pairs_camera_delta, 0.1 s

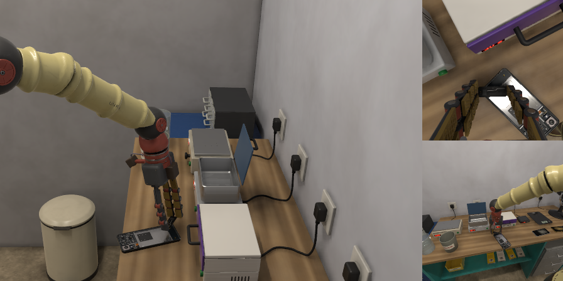R -113 207 1281, 13 90 41, -34 43 -84, 51. Camera 811, 6 -89 -45

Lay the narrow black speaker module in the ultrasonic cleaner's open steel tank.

position x=+1 y=-9 z=-4 grip=-2
